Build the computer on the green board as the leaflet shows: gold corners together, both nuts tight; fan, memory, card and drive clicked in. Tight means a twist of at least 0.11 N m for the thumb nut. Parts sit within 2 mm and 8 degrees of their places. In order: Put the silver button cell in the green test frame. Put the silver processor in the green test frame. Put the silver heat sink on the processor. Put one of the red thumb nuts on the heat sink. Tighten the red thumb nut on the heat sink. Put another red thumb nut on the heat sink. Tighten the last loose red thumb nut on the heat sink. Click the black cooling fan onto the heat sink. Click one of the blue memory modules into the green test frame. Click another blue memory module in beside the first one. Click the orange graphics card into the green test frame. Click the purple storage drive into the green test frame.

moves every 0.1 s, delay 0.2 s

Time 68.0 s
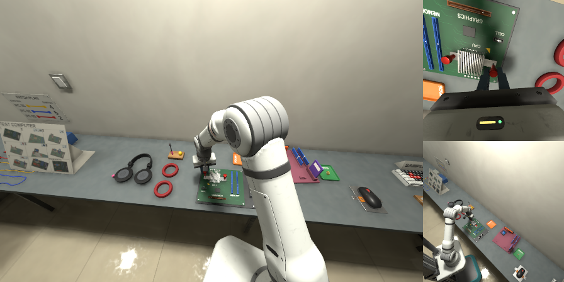C542 R491664364500600499402500480017e518539305 E524543

R500508500
R500507499
R500504499
hold
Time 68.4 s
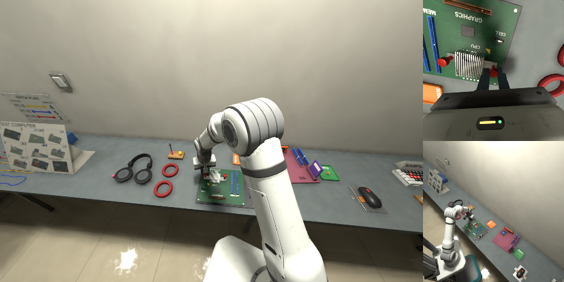C542 R491667364500600500402500480017e518540307 E524543

hold
R500501500499525500500
R500501500499550500500
R500501499499564500500
R501501499499565500500
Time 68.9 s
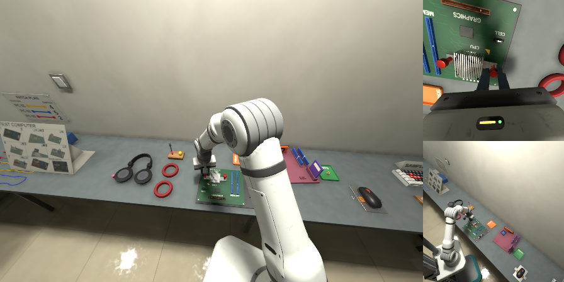C542 R491668364500600499400500501017e517541307 E524543

R501501499499565500500
R501501499499565500500
R501501499499565500500
R501501499499565500500
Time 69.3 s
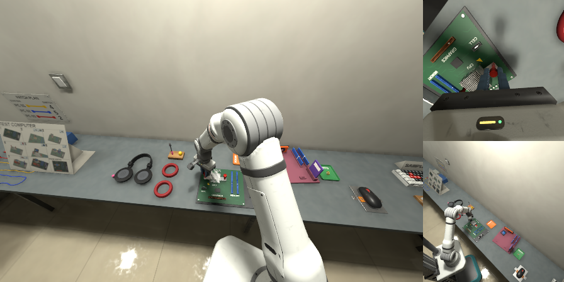C542 R491668364500600499430500571017e518541307 E524543

R501501499499565500500
R501501499499564500500
R501501499499564500500
R501501498499565500500
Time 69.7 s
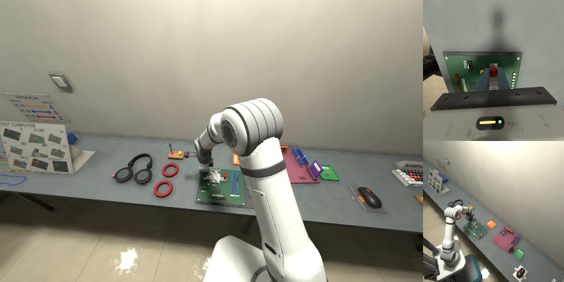C542 R490668364500600500523500597017e518541307 E524543

R501501498499565501500
R501501498498565501500
R501501498498565501500
R501501498498565500500
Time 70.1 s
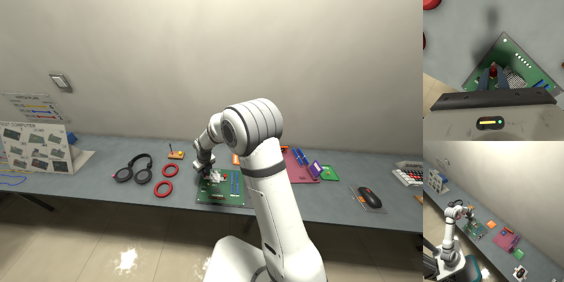C542 R490668364500600500585500553017e518541307 E524543

R501501498499565500500
R500501498499565500500
R500501498499565500500
R500501498499565501500
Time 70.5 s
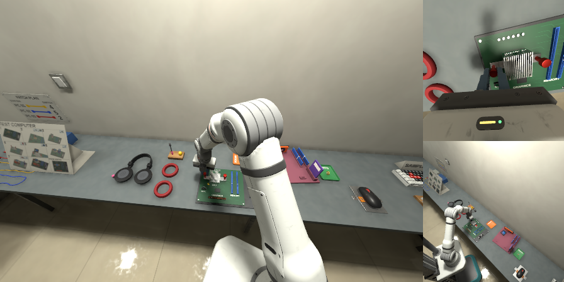C542 R491668364500600500590500457017e518541307 E524543

R500501498499565501500
R500501498499565500500
R500501499499565500500
R500501499499565500500
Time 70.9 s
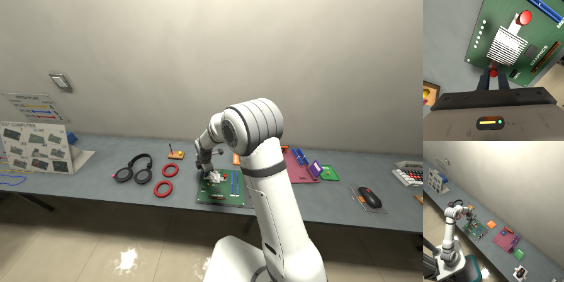C542 R491668364500600500522500403017e518541307 E524543

R500501499499565500500
R500501499499560500500
R500501499499540500500
hold
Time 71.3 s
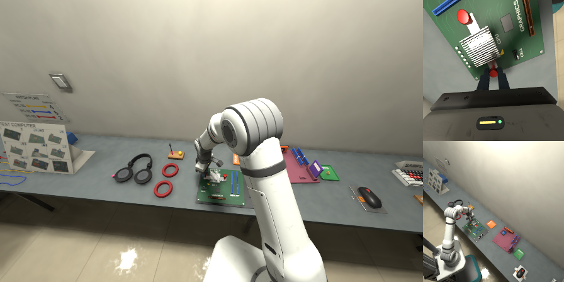C542 R491668364500600500438500422017e517541307 E524543

hold
hold
R500501499499500501510
R500501499499500501507
hold
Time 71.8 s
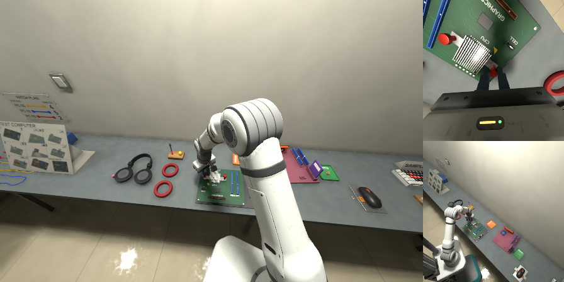C542 R491668364501600500421500439017e517541307 E524543

hold
R500500500500500500500
hold
R500499500500486500500
